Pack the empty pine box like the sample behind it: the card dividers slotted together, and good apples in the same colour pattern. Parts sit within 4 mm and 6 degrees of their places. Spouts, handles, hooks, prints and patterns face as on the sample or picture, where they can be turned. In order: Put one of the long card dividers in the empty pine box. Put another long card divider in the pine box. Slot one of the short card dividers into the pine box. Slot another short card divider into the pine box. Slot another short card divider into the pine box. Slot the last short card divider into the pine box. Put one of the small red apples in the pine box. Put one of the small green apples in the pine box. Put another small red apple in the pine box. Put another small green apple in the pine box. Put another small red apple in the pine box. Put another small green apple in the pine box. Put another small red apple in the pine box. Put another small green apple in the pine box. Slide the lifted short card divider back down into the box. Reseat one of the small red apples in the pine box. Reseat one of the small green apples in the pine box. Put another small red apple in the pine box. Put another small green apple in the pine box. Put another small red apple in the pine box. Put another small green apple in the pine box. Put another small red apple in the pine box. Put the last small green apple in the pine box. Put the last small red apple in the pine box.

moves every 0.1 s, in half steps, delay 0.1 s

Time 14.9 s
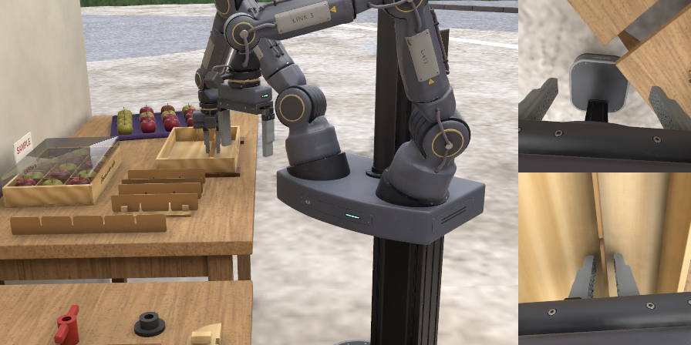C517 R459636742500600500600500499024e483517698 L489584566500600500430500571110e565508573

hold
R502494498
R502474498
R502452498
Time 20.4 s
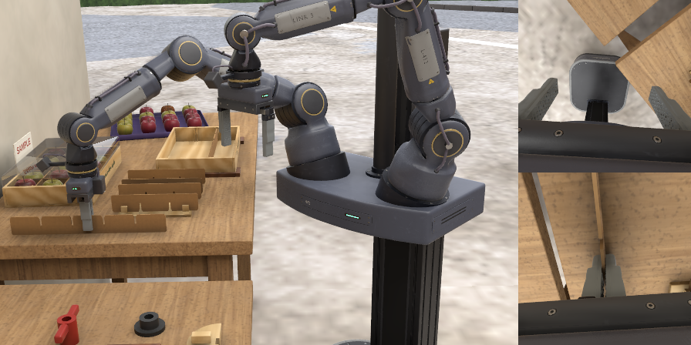C517 R397637595500600500501500600003e452548642 L489584566500600500430500571110e566508573

hold
R502476500e499498508
R502450500e504486511
R502420500
R506408503
R511412522500502500500
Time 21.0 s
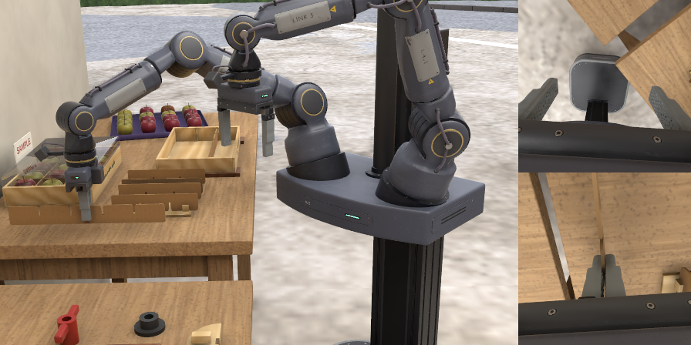C517 R397629595500600500501500600002e453544644 L489584566500600500430500571110e566508573

R517430545500504500500
R524454577500512500500
R531474596500522500500
R535488609500532498500
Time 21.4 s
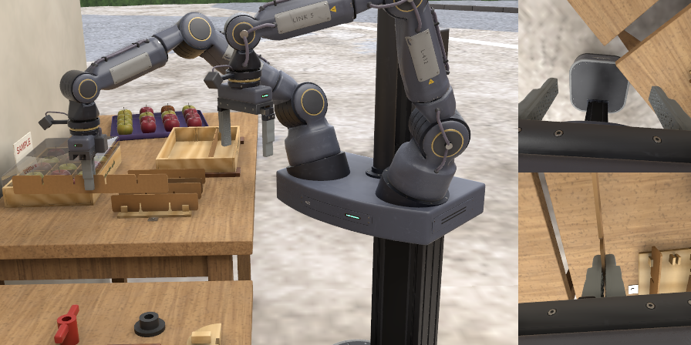C517 R399615601499600500503500600002e458533652 L489584566500600500430500571110e566508573

R535496611500536498500
R535498609500538500500
R535498609500538500500
R537498611500538500500
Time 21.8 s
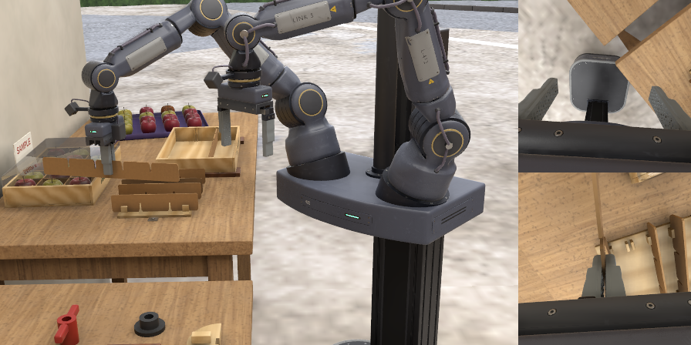C517 R406613626500600500528500596002e466522666 L489584566500600500430500571110e566508573

R537500611500536498500
R537498611500538500500
R535498607500538500500
R535498607500538500500
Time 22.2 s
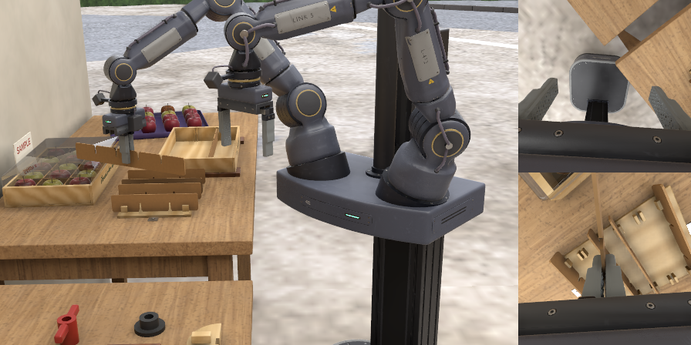C517 R413613648500600499553501585002e476515676 L489584566500600500430500571110e566508573

R535498611500538498500
R535498611500536500500
R537498611502536500500
R537498609502538500500
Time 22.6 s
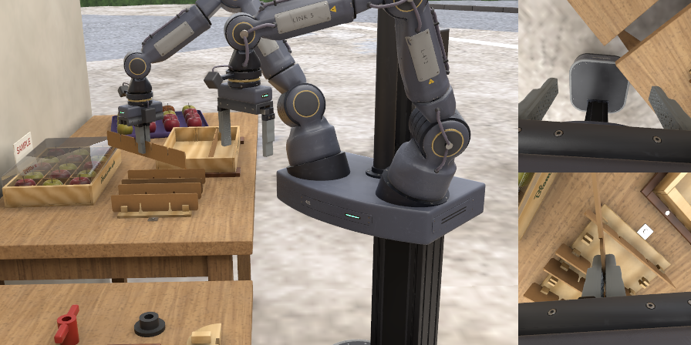C517 R419613671500600499573501568002e484511683 L489584566500600500430500571110e566508573

R535498609500538498500
R535498609500538500500
R535498609500536500500
R537498611500538500500
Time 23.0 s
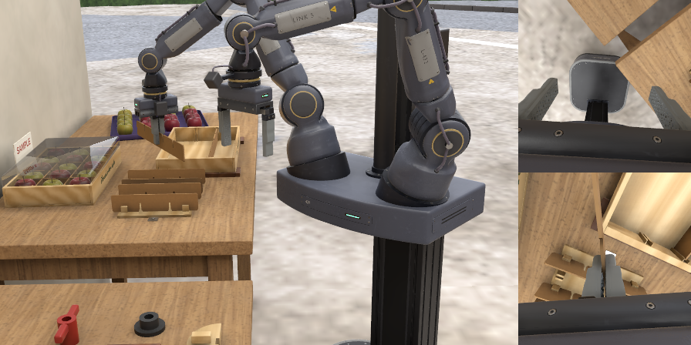C517 R426613693500600499589500546002e490509687 L489584566500600500430500571110e566508573

R535498611500538500500
R535500609502538500500
R535500609502536500500
R533502607502534500500
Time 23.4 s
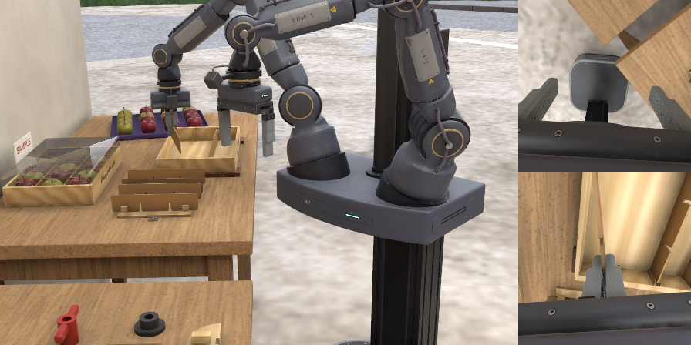C517 R432613713500600499597501524002e491509689 L489584566500600500430500571110e566508573

R533508599500528500500
R531520586500520500500e473522526
R525530571500510500500e473524528
R515536545
